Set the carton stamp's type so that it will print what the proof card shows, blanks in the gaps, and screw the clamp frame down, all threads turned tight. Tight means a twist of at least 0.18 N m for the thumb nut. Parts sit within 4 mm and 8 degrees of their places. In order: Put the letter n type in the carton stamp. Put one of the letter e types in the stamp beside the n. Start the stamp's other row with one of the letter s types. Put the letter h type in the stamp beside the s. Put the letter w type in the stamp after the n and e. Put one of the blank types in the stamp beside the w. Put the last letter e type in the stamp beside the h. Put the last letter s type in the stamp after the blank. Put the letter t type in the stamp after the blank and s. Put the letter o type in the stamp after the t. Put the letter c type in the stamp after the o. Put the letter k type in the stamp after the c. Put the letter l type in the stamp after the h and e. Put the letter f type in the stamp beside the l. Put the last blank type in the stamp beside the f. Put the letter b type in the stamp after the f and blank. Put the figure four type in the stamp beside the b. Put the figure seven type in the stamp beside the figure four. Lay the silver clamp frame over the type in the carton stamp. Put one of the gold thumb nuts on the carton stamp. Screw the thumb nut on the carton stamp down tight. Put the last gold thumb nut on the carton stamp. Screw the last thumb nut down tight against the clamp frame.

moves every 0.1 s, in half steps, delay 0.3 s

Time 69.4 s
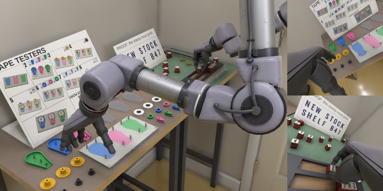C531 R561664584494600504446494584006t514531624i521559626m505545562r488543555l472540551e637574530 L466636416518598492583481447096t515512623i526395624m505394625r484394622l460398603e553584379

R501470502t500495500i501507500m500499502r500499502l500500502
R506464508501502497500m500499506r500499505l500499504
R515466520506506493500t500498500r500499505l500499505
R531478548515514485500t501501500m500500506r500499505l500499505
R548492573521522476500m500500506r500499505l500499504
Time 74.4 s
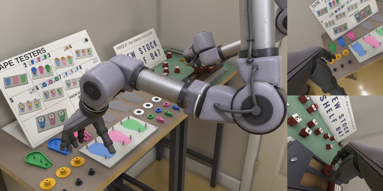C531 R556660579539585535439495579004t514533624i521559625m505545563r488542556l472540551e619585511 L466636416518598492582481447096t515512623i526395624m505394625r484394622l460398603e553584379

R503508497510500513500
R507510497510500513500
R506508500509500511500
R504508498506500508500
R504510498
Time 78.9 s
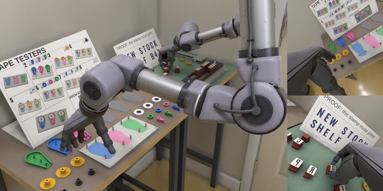C531 R524670598498600501427498568005t515531624i521559625m505544573r489540565l473538559e603588539 L466636416518598492582481447096t515512623i526395624m505394625r484394622l460398603e553584379

R531428476498506496500t503511497i499489496m500500497l500500498
R557452455495512493500m500500497r500500497l500500498
R581480439494518490500
R592498430493522488500m500500497r500501497l500501498
R589504433494520490500
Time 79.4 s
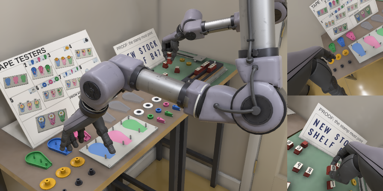C531 R529655595499600501430499571004t514533624i521558625m505544568r489540560l473538555e613585540 L466636416518598492582481447096t515512623i526395624m505394625r484394622l460398603e553584379

R573510446494516492500m500500497l500501498
R553518461495512493500m500501498r500501499
R527528480497506497500
R508532492r500501499l500501499
R500522500
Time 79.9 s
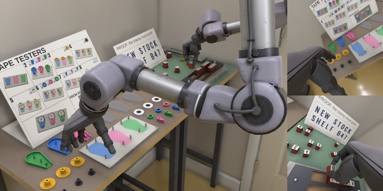C531 R551655578508600494443509582004t514533624i521558625m505544564r488541557l473539552e630579527 L466636416518598492582481447096t515512623i526395624m505394625r484394622l460398603e553584379

hold
hold
hold
hold
R503500503500502500500
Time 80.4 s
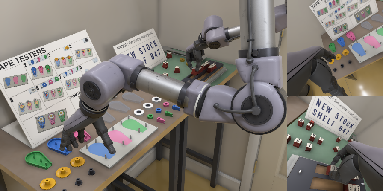C531 R553660576509599493445510583004t514533624i521558625m505545563r488543556l472540551e630579524 L466636416518598492582481447096t515512623i526395624m505394625r484394622l460398603e553584379

R505502507502506499500
R504506505
R498508501503500501500
R502508499505500507500
R506508498510500513500
R507508497511500515500
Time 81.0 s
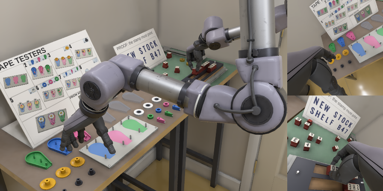C531 R554661577509599494447510584004t514533624i521558625m505545563r488543556l472540551e630579524 L466636416518598492583481447096t515512623i526395624m505394625r484394622l460398603e553584379

R507510497509500511500
R504510498505500507500
R501508497502500504500
R500504500
hold
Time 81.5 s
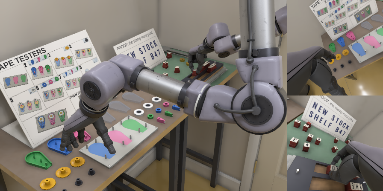C531 R555663577499600502446498584004t514532624i521558625m505545563r488543556l472540551e632578522 L466636416518598492582481447096t515512623i526395624m505394625r484394622l460398603e553584379

hold
hold
R503500501t502506498i500495498
R503498501t500499500i500499500
Ri500501500
hold
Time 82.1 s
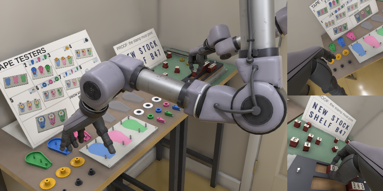C531 R555664577498600502446497584004t514532624i521558625m505545563r488543556l472540551e633578522 L466636416518598492583481447096t515512623i526395624m505394625r484394622l460398603e553584379

Rt500499500i500501500
R501498502
R501484502t500495500i500505500m500500501
R498470501i500506500m500499505r500498505l500499504
R491464499m500498507r500499505l501498505
R478464500t501500500m500499507r500500506l501498506
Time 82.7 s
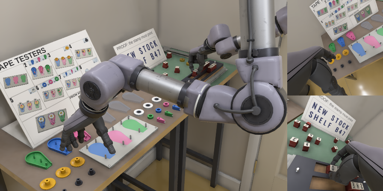C531 R555663577498600502446497584008t514530624i522561626m505545563r488543556l472540551e633578522 L466636416518598492583481447096t515512623i526395624m505394625r484394622l460398603e553584379

R448478500m500500505r500499505l500499504
R416492500m500500504r500499504l500500503
R394498500500498500500r500499503
R390500502
R390500502500498500500
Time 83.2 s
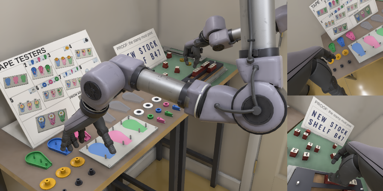C531 R547655577498600502446497584014t515526624i522566626m505543572r489541564l473537558e632578521 L466636416518598492582481447096t515512623i526395624m505394625r484394622l460398603e553584379

R390500500
R390502500500498500500
R397508502
R423528502
R451546501
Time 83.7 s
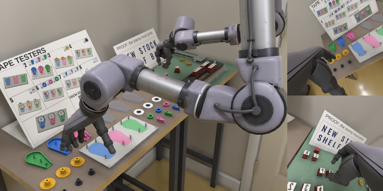C531 R517656578498600502445497583013t515527624i522566626m505543574r489540566l473538559e604590518 L466636416518598492583481447096t515512623i526395624m505394625r484394622l460398603e553584379

R478548498
R495534498
R500518500
hold
hold
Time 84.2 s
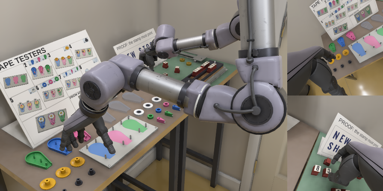C531 R501665578498600502445497583013t515527624i522566626m505543574r489540566l473538559e584593519 L466636416518598492583481447096t515512623i526395624m505394625r484394622l460398603e553584379

hold
R502516499t500501500i500498500
R502530499500498500500t500504500i500494500
R500522500
Rt500504500i500494499
Rt500503500i500494499
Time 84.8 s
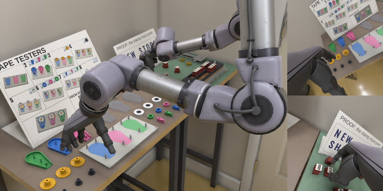C531 R501667578498600502445497583013t515527624i522566626m505543574r489540566l473538559e583593520 L466636416518598492583481447096t515512623i526395624m505394625r484394622l460398603e553584379

Rt500501500i500497500
Rt501503499i500497499
R500496500t501508498i500493497m500500497r500500498l500500498
R500474500t501511497i499490496r500500497
R504448498m500500497r500500497l500500497
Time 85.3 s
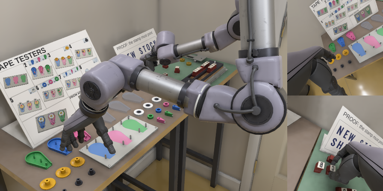C531 R501670578498600502444497583006t515530624i521559626m505543574r489540566l473538559e583593520 L466636416518598492582481447096t515512623i526395624m505394625r484394622l460398603e553584379

R516430498497500499500t501511497i499490497m500500497r500500497
R538428497497500497500t502510497m500500497r500500497l500500498
R571454494498500494500m500500497r500500497l500500498
R600482491495500493500i499490496m500500497r500501497l500500498
R616498489494500492500
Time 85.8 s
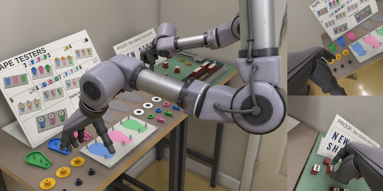C531 R503660577498600501444498583004t514532624i521558625m505543570r489540562l473538556e587593518 L466636416518598492582481447096t515512623i526395624m505394625r484394622l460398603e553584379

R622500491494500492500m500500497r500501498l500501498
R619500490494500492500
R608502490494500492500m500501498r500501498l500501498
R586510493495502493500
R561518496496500495500
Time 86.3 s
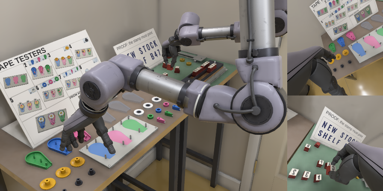C531 R530654575504600497444504583004t514532624i521558625m505543565r488541558l473538553e612588518 L466636416518598492582481447096t515512623i526395624m505394625r484394622l460398603e553584379

R529526497m500501499r500501499l500501499
R508530499
R499520498
R500508500
R501502502
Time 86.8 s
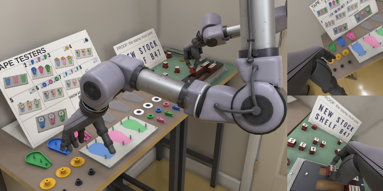C531 R551657573509599493444510582004t514532624i521558625m505545563r488542556l472539551e629580520 L466636416518598492582481447096t515512623i526395624m505394625r484394622l460398603e553584379

hold
hold
hold
R503500501500502500500
R504502505501506502500
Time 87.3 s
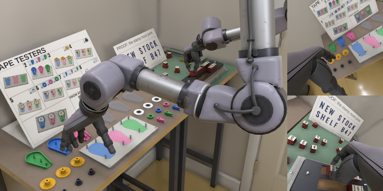C531 R551660573509599493444510582004t514532624i521558625m505545563r488543555l472540550e628581520 L466636416518598492582481447096t515512623i526395624m505394625r484394622l460398603e553584379

R504504505501506502500
R502506504
R501506502504502505500
R504508498509502511500t503510497
R507510495512500512500
R506508498510500513500
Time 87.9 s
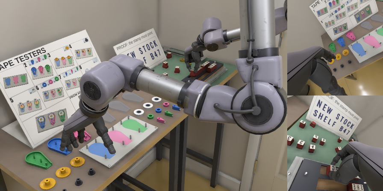C531 R551661574508599493447510584004t514532624i521558625m505545563r488543555l472540550e628581520 L466636416518598492582481447096t515512623i526395624m505394625r484394622l460398603e553584379

R504508498506500510500
R506508498
R502506499501500502500
R500504500
hold
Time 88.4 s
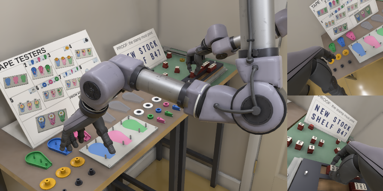C531 R552663573498600502447497585005t515532624i521558625m505545563r488543555l472540550e631579518 L466636416518598492582481447096t515512623i526395624m505394625r484394622l460398603e553584379

hold
R501498502t502508498i499492497
Rt501503499i500497499
Rt500499500i500501500
hold
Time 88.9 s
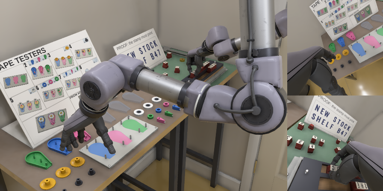C531 R552664573497600502447497585005t515532624i521558625m505545563r488543555l472540550e631579518 L466636416518598492582481447096t515512623i526395624m505394625r484394622l460398603e553584379

Rt500499500i500501500
R501496502
R501484502t500497500i500503500
R499470503t500496500i500504500
R495464509t500497500m500500501r500499501l500500501
R485464521i500503500m500499505r500499505l500499504
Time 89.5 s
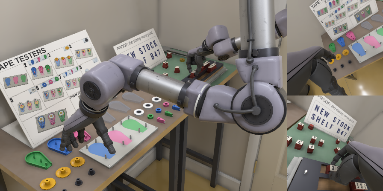C531 R553663574497600502447497585008t515530624i522560626m505545563r488543555l472540550e631579518 L466636416518598492583481447096t515512623i526395624m505394625r484394622l460398603e553584379

R463478552i500503500m500498507r500498507l501498505
R443492582500502500500m500498508r500498507l501498506
R431498600m500500506r500499505l500499505
R430500603501504497500
R431500600t500500501r500500502
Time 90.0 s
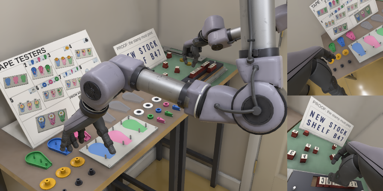C531 R547655582496600502447497585013t515526624i522566625m505543569r489541561l473538555e631579524 L466636415518598492582481447096t515512623i526395624m505394625r484394622l460398603e553584379

R431502595m500500501
R444524579500502500500
R463546552
R480550525502502499500
R494540507
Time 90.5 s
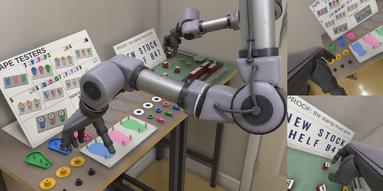C531 R528656610497600502449497586014t514526625i522567626m505544574r489540566l473538559e610585544 L466636416518598492583481447096t515512623i526395624m505394625r484394622l460398603e553584379

R502522499
R502508499
hold
hold
R498516496t501503500i500498500
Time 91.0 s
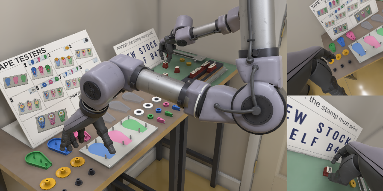C531 R525666615498600502450497587014t514526625i522567626m505543574r489540566l473538559e598587547 L466636416518598492582481447096t515512623i526395624m505394625r484394622l460398603e553584379

R498530496500498500500t501506500i500495500
R498522496t500506500
R500508500t500506500i500495500
Rt500506500i500495500
Rt500502499i500499499
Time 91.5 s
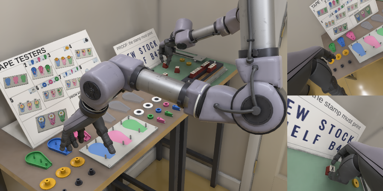C531 R524670614498600502450497586008t515530625i522563626m505543574r489540566l473538559e596588546 L466636416518598492583481447096t515512623i526395624m505394625r484394622l460398603e553584379

Rt501506498i500495498m500500499r500500499
R500496500t501510497i499491497m500500497r500500497l500500498
R500472500t501512496i499488496
R502448499i499489496m500500497r500500497l500500497
R509432485497500499500t502511496i499489496m500500497r500500497
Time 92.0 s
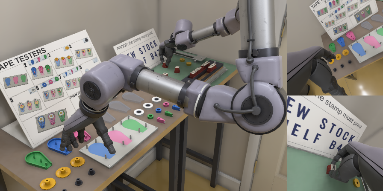C531 R524670614498600502450497586004t515534625i522561625m505544573r489540565l473538559e595588546 L466636416518598492582481447096t515512623i526395624m505394625r484394622l460398603e553584379

R518426465497498497500t503511497m500500497l500500498
R535452433496496495500m500500497r500500497l500500498
R549484408493496494500
R557500392492496492500m500500497r500501497l500501498
R557502392494496492500
